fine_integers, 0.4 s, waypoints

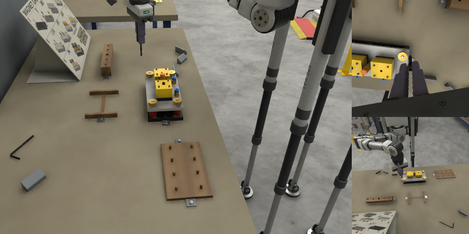R 681 18 183, 1 0 -100, 35 -94 0, 8. Base. Camera 688 1062 608, -10 -81 -58, -99 11 2
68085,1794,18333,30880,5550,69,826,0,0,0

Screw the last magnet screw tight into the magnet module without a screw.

61744,8986,17758,28629,12864,-19,39,-21,-19,-1
